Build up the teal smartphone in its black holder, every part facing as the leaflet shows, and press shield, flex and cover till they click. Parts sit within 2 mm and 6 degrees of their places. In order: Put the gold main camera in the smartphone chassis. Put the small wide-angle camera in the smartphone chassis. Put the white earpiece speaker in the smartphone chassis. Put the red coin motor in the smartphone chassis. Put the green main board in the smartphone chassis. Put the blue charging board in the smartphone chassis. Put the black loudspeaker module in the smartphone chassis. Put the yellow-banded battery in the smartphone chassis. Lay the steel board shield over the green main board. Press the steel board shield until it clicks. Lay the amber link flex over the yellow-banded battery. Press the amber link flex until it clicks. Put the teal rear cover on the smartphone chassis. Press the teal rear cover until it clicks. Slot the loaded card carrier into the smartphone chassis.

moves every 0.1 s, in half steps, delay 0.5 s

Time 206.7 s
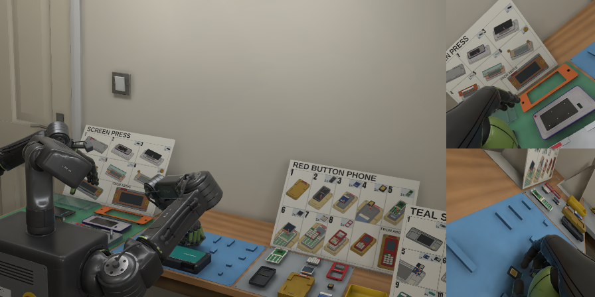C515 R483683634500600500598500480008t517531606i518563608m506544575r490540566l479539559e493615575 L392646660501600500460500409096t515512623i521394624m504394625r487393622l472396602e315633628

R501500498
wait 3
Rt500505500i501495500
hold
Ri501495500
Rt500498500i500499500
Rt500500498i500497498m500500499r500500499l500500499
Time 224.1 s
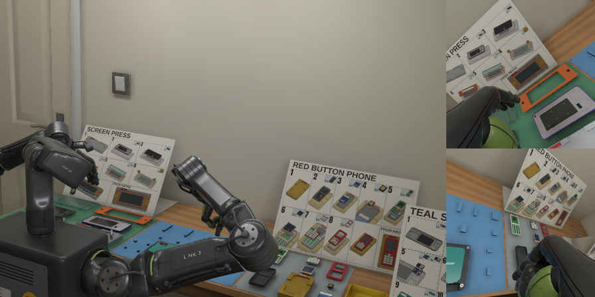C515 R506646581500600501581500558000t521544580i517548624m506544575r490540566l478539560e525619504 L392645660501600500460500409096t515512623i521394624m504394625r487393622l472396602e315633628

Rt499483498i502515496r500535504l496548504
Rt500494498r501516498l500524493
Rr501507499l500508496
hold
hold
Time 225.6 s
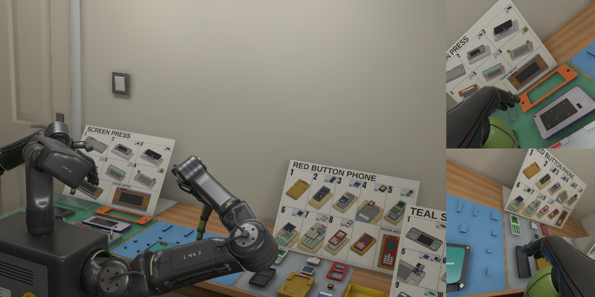C515 R506646581500600501581500558096t515488623i521603625m504606625r488607622l472604602e525619504 L392645660501600500460500409096t515512623i521394624m504394625r487393622l472396602e315633628

hold
hold
hold
hold
hold
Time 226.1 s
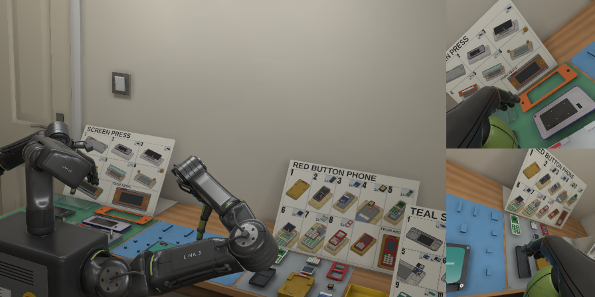C515 R506646581500600501581500558096t515488623i521603625m504606625r488607622l472604602e525619504 L392645660501600500460500409096t515512623i521394624m504394625r487393622l472396602e315633628

done
